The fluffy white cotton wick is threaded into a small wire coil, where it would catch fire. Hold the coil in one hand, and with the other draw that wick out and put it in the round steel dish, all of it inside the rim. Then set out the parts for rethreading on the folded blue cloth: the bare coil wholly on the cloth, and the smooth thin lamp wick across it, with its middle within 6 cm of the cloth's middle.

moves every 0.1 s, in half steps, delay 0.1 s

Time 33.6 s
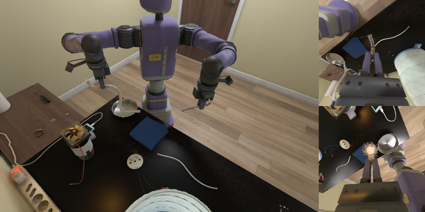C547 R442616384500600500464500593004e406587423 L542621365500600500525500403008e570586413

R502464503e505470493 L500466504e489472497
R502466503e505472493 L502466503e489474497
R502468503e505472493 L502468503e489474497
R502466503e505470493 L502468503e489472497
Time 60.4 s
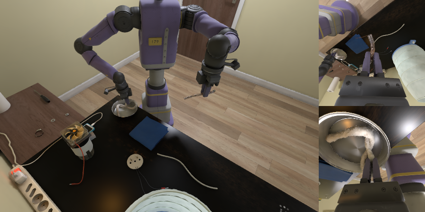C547 R456681426516599502486500599004e407601443 L542605365500600500525500403008e567573413

R496496500508528486500
R496496500512526489500
R498496504518524494500
R498498508522520501500
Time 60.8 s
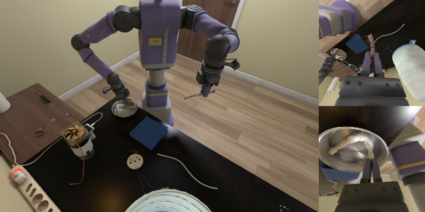C547 R455680425529596505509492599004e405597443 L542605365500600500525500403008e567573413

R498498508525520507500
R498498508527520507500
R498498508526518506500
R498498508525518507500
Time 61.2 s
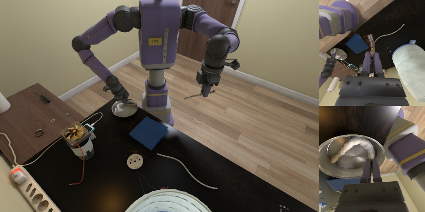C547 R454680426527594519525474593004e406598442 L542605365500600500525500403008e567573413

R499498505524514509500
R497500502520510511500
R494504497517500513500
R492508493512492516500
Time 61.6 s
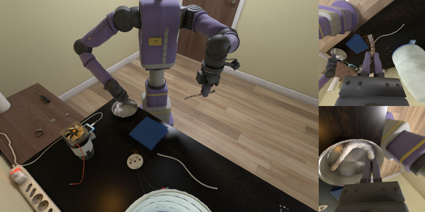C547 R453680427524592531535462586004e408601440 L542605365500600500525500403008e567573413

R491508489508486518500
R492508486508482518500
R491510484508480518500
R491510484508482518500
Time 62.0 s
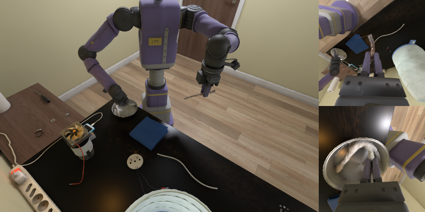C547 R451683423506591541531459586004e413606436 L542605365500600500525500403008e567573413

R495506484505486516500
R499504487503490512500
R505502485501494506500
R511498487501498502500
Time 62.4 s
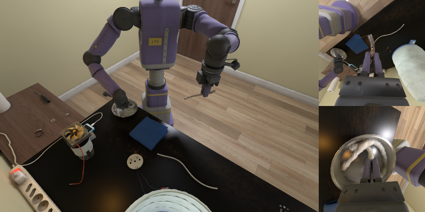C547 R450684420493589545527458587004e419610431 L542605364500600500525500403008e567573413

R511498487501502502500
R511498487
R514498488500502500500
R512498489
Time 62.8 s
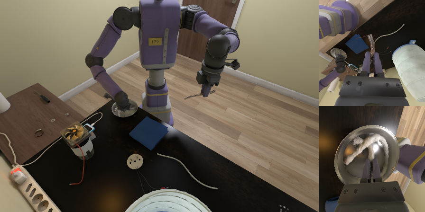C547 R452684416492588546528458586004e422612429 L542605365500600500525500403008e567573413

R509498492497502499500
R504498495
R502498499
hold
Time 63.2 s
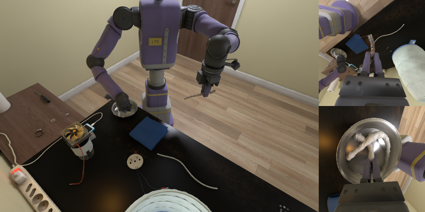C547 R454684414493589545529458586004e423613428 L542605365500600500525500403008e567573413

hold
R501500502500500500510
hold
hold
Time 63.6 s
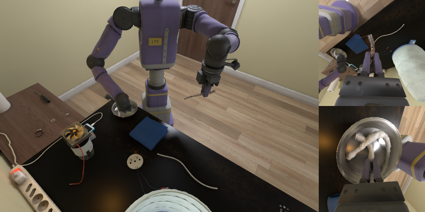C547 R454684414493589545529458586006e424613427 L542605365500600500525500403008e567573413

hold
hold
hold
hold
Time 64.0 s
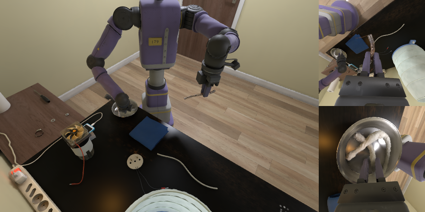C547 R454684414493589545529458586014e424613427 L542605365500600500525500403008e567573413

hold
hold
hold
R501498502500502500500
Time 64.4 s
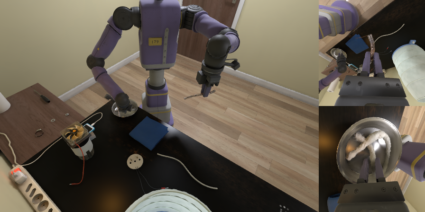C547 R454684414493589545529458586014e424613427 L542605365500600500525500403008e567573413

R501496502500504500500
R502496503500504500500
R502498503500506500500
R501498502500506500504
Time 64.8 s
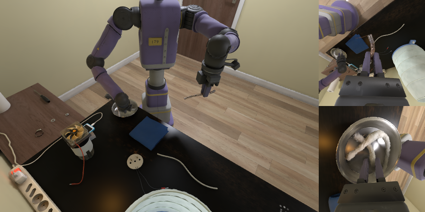C547 R454684414494589546531458585014e423613428 L542605365500600500525500403008e567573413

R501494502500506500500
R502488503500506500508
R502482503
R501474502500502500504
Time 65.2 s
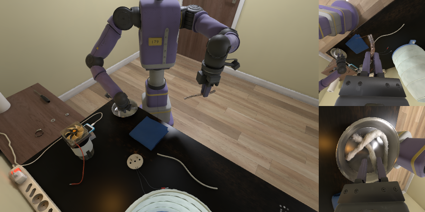C547 R454683414496589546535458584022e422612428 L542605365500600500525500403008e567573413

R501468502497500499500
R503464501495498499505
R504452500482496497500
R506440499469492495500
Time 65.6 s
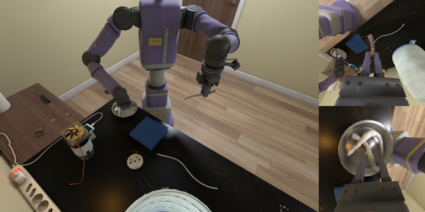C547 R454675414497591542534461586031e419609428 L542605365500600500525500403008e567573413

R508434498461490493500
R510434497458490492500
R511448498465490492500
R509464499476494495503
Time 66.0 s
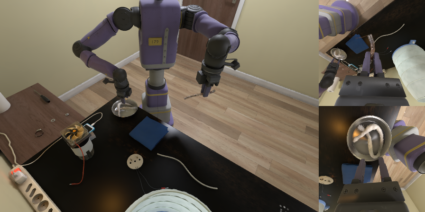C547 R456661413500599514526486596031e410599432 L542605365500600500525500403008e567573413

R504482500
R501494502
hold
hold
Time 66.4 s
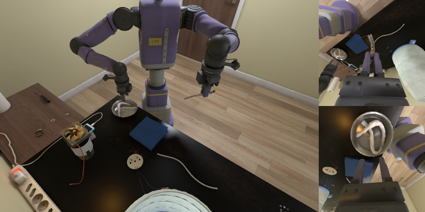C547 R457658412502600507524492597034e408596434 L542605364500600500525500403008e567573413

hold
hold
R494486497497510499500 L486500508500508500500e493492495
R483470487495524496500 L465500511500518500500e487488494
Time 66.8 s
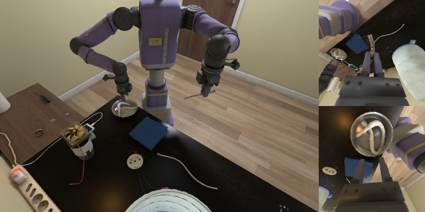C547 R456657412502600507525492596034e408596434 L542605365500600500524500403008e567573413

R468452477494540494500 L439500515500530500500e475488489
R455434470492556493500 L414502520501542502500e459490482
R449422465489566493500 L399504521501550502500e446492478
R446418459489570493500 L395504522499554503500e440494480
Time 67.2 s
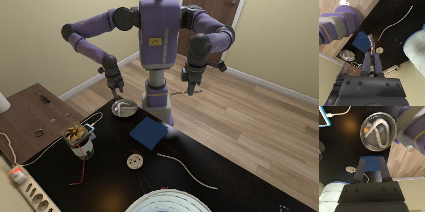C547 R448645406507600500556496582034e402583436 L526606367500600500498500400008e562570411

R445416458489572493500 L395504522499554503500
R444414459488572495500 L396504523499554503500
R444414459487572498500 L400504523500552500500
R444416459486572499500 L408504521500548500500
